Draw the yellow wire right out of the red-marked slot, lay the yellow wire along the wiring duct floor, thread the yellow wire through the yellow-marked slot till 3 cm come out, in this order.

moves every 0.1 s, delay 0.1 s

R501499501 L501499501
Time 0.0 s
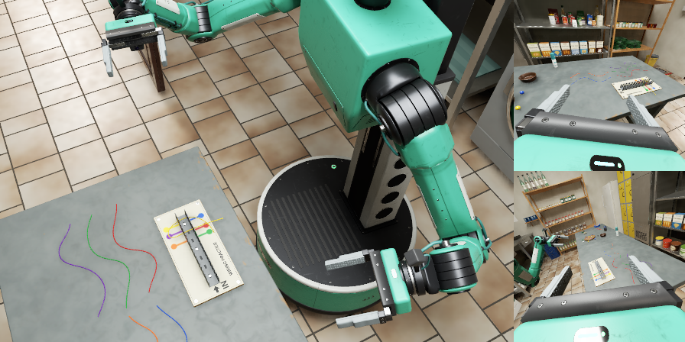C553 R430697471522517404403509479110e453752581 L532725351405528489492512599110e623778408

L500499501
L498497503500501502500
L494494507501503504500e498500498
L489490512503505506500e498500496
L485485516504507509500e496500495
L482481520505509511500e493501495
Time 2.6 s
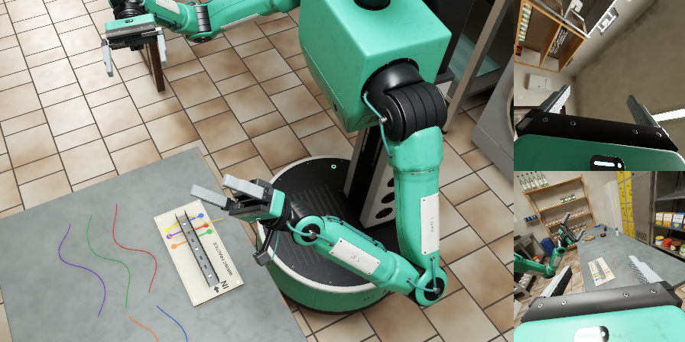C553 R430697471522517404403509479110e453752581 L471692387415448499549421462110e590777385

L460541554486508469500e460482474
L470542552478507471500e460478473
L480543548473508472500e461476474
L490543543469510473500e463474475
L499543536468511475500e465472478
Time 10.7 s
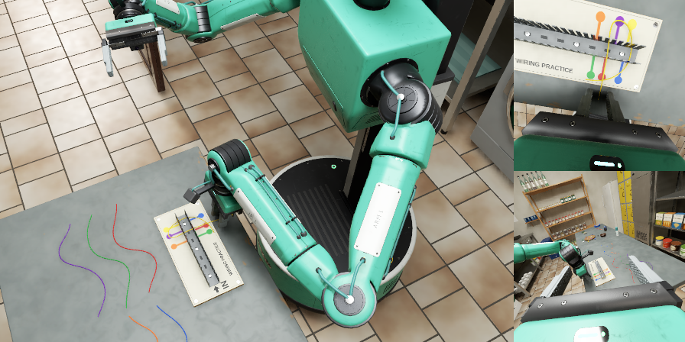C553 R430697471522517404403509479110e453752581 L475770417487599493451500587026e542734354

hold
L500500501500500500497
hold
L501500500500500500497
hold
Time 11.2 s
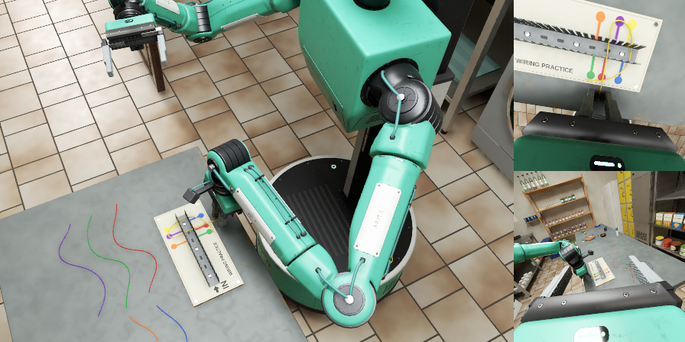C553 R430697471522517404403509479110e453752581 L475770417488599493451500587018e542734354

L501500500499500501497
hold
L501500500500500500497
hold
L501500500500500500497
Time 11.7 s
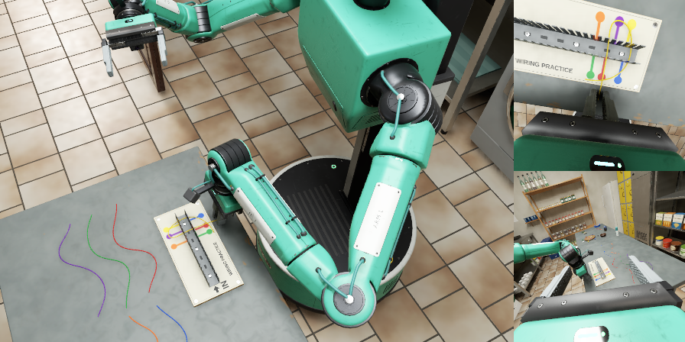C553 R430697471522517404403509479110e453752581 L475770417487599492451500587012e542734354

hold
L501500500500500500497
hold
L500500500500500500497
L501495500
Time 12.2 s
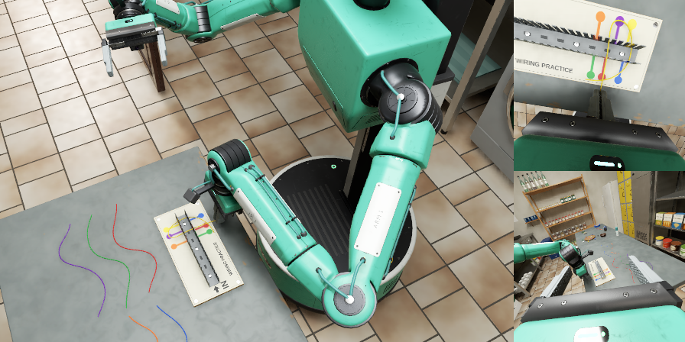C553 R430697471522517404403509479110e453752581 L475770417487599493451500587000e542734354

L501487501499500501500
L501478501e493488498
L500474500499500502500e492479495
L499472498499500502500e492472493
L497472497e491471494
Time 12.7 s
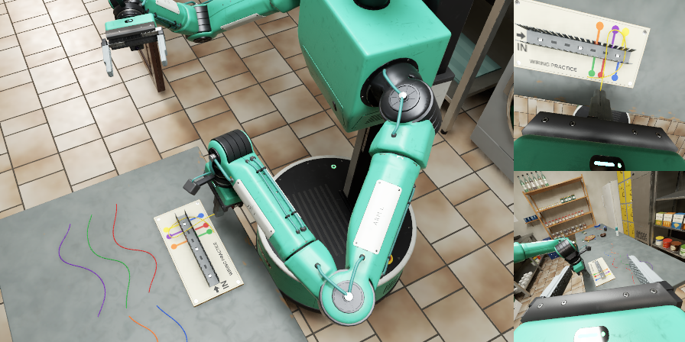C553 R430696471522517404403509479110e453752581 L475763417486599492451500587000e540729353

L494470496499500501500e491472495
L491470495499500501500e491468495
L488469493e492469496
L486470492500500501500e492476499
L486470492499500501500e493478499
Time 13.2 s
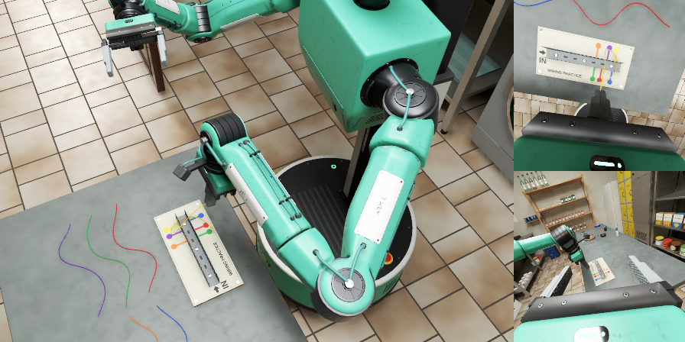C553 R430697471522517404403509479110e453752581 L470746414484598491451500587000e536714350

L487470492499500501500e494473499
L488468492499500501500e494475500
L490468492499500502500e496479500
Re500501499 L492468493e498474499
L493467493499499502500e499473499
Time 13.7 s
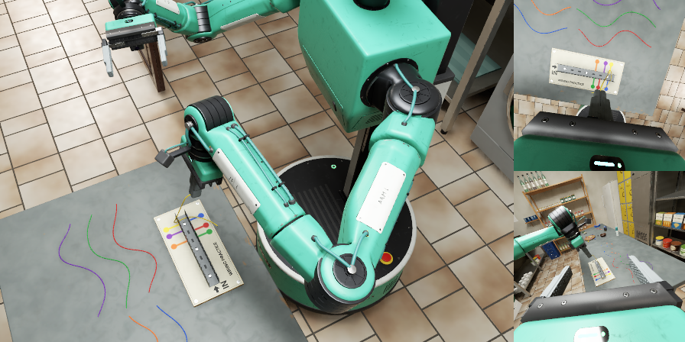C553 R430697471522517404403509479110e453752581 L464732410482598489451500587000e533701349

L496464493500496504500e502477499
L499460492501492506500e505474499
L503457492502489507500e510471497
L503457492503487508500e510477497
L503464493503488507500e507484499
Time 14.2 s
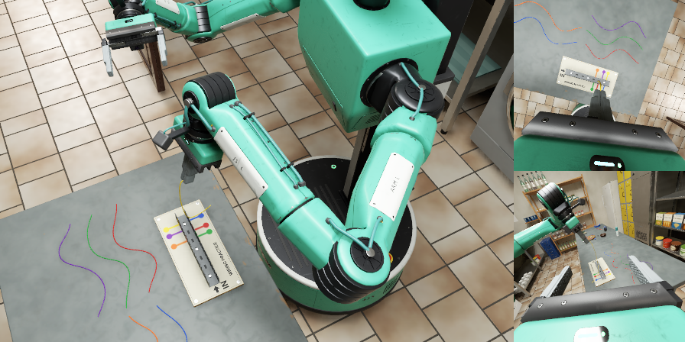C553 R430696471522517404403509479110e453752581 L462711406474596488441494581000e536687348

L502473495503491505500
L501484497502495503500
L501492499
L501497500500499500500
hold
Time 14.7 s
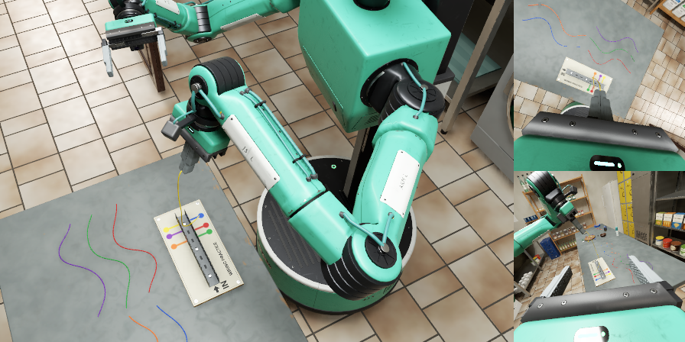C553 R430697471522517404403509479110e453752581 L462701403469594488433487573000e539682348

hold
hold
hold
hold
hold
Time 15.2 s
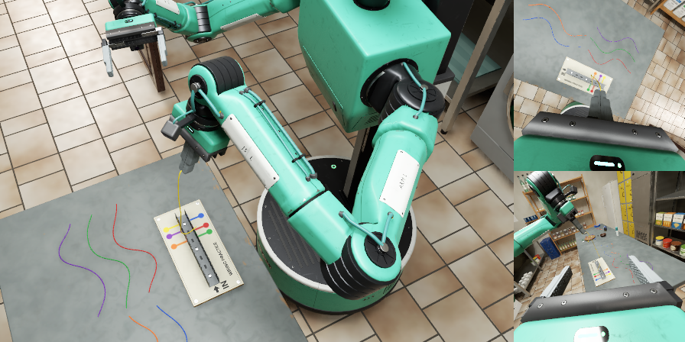C553 R430697471522517404403509479110e453752581 L462701403470595488432488573000e538682348

hold
hold
hold
hold
hold
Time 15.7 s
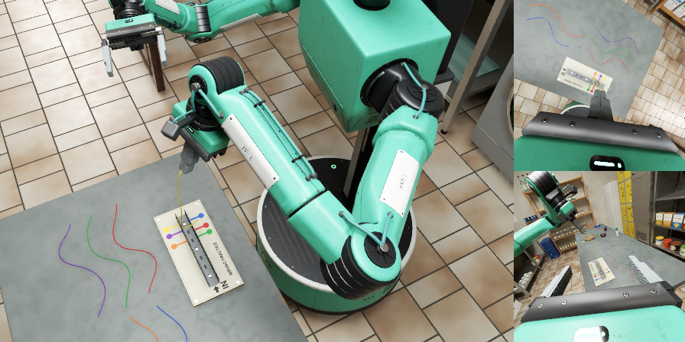C553 R430697471522517404403509479110e453752581 L462701403470595488432488573000e538682348

hold
L506499492501497501500
L511498483503493501500
L517497471505489502500
L521497464507486503500
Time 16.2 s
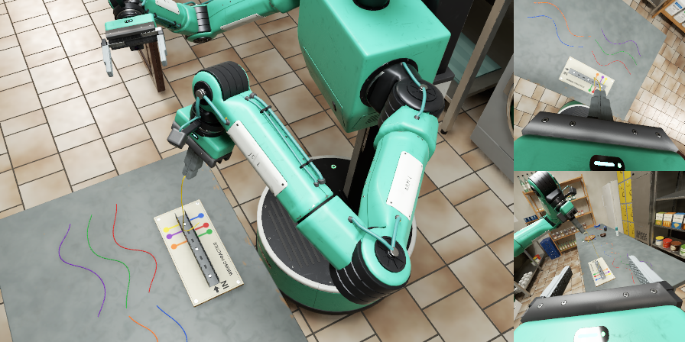C553 R430697471522517404403509479110e453752581 L465700399470595489428485568000e542682346

L523498460508484503500
L523499460508483502500
L522500462508483502500
L521501463508482502500e541506494
L520503464508482501500e538505496
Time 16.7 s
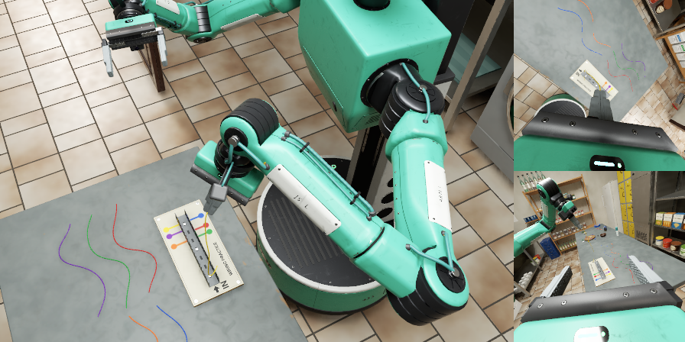C553 R430697471522517404403509479110e453752581 L477700378468594493413473541000e564687340

L519504465508483501500e535505498
L518505466508483501500
L518504467508483502500
L519505467508483501500
L519505467508483501500
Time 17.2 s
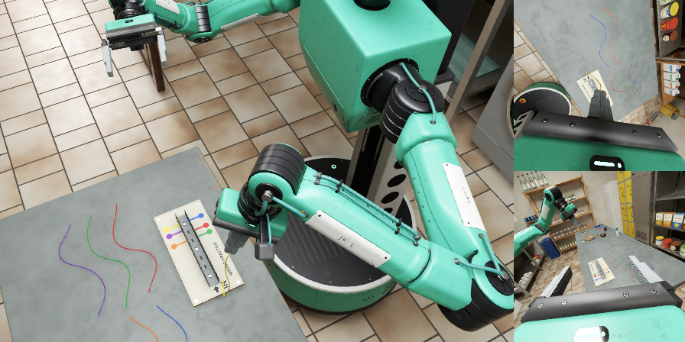C553 R430697471522517404403509479110e453752581 L487703360467594496406467508000e584690340

L518505467508483501500
L518505467508483501500
L517504467508483502500
L518504467508483502500
L518505467508483501500
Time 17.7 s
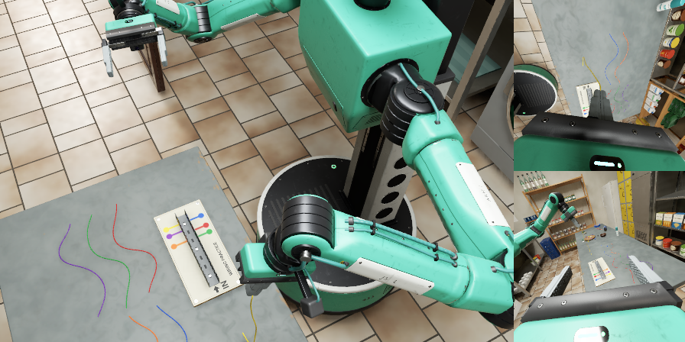C553 R430697470522517404403509479110e453752581 L497706342465594500410466473000e599692342

L517504468508484501500
L514503475506487501500
L510502482504490501500
L505500492
L502499498
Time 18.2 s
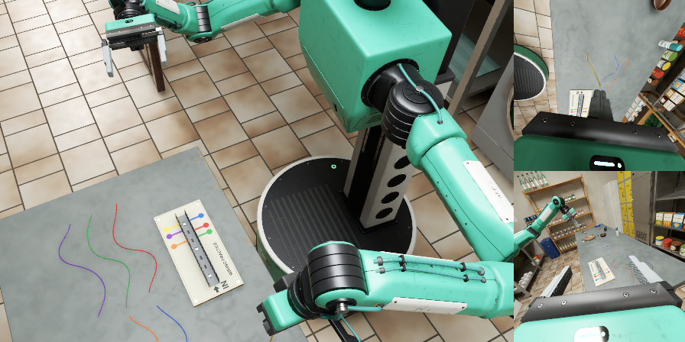C553 R430696470522517404403509479110e453752581 L504708329463593502420469449000e608693345

L501499501500500500500
hold
L501499502
hold
hold
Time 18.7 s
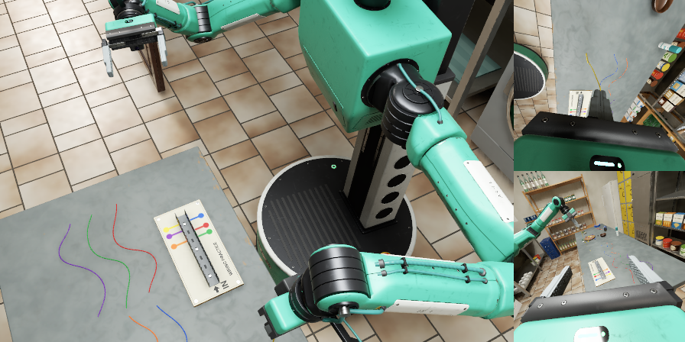C553 R430697470522517404403509479110e453752581 L504709328463593502420469449000e609693345

hold
hold
hold
hold
hold
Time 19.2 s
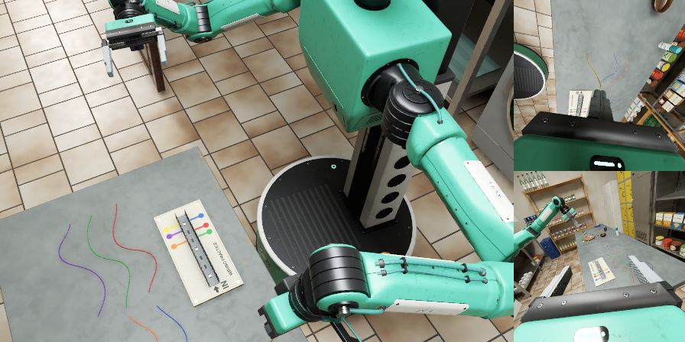C553 R430697470522517404403509479110e453752581 L504709328463593502420469449000e609693345

hold
hold
hold
hold
hold
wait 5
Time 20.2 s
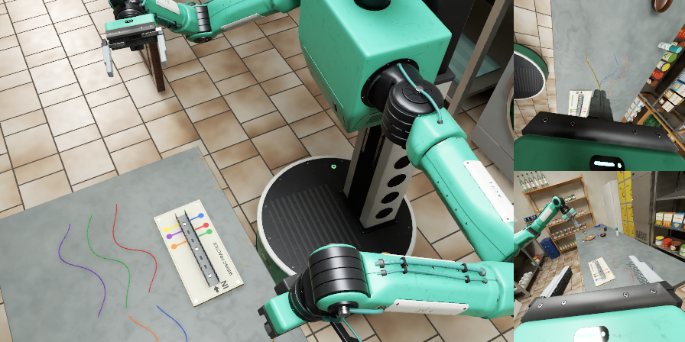C553 R430697470522517404403509479110e453752581 L504709328463593502420469449000e609693345

hold
hold
hold
hold
hold
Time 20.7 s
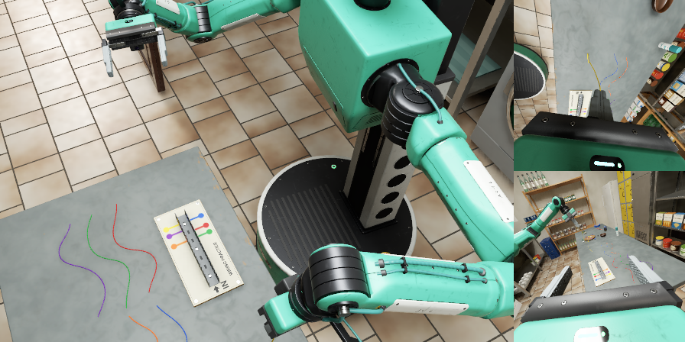C553 R430697470522517404403509479110e453752581 L504709328463593502420469449000e609693345

hold
hold
hold
hold
hold
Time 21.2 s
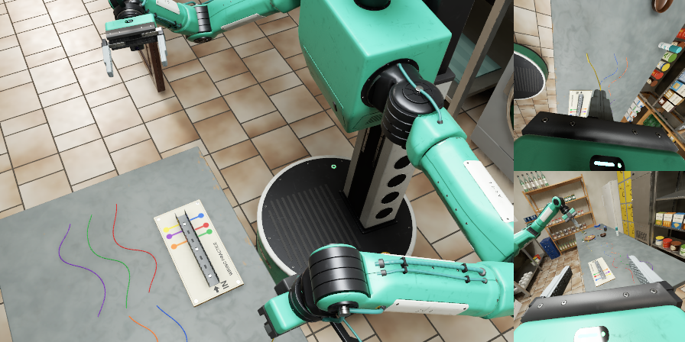C553 R430697470522517404403509479110e453752581 L504709328463593502420469449000e609693345

hold
hold
hold
hold
hold
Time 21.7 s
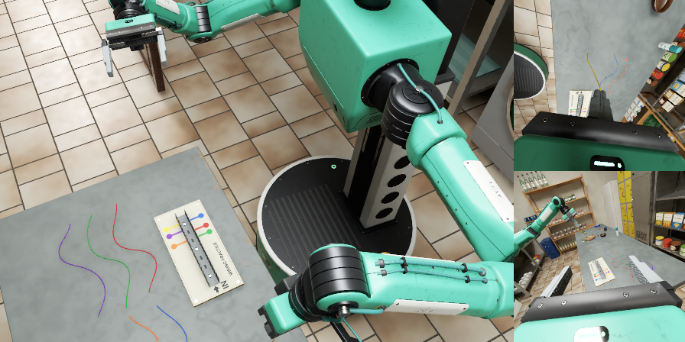C553 R430697470522517404403509479110e453752581 L504709328463593502420469449000e609693345

hold
hold
hold
hold
hold
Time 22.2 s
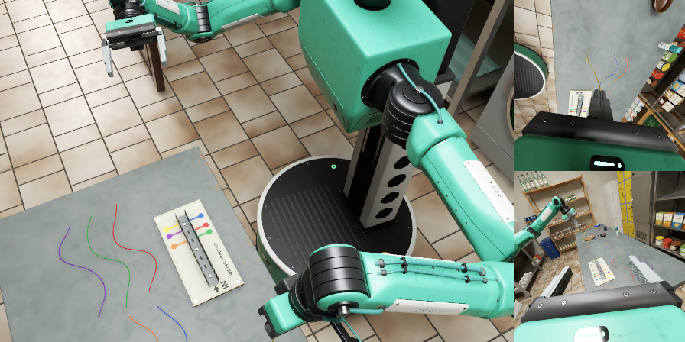C553 R430697470522517404403509479110e453752581 L504709328463593502420469449000e609693345

hold
hold
hold
hold
hold
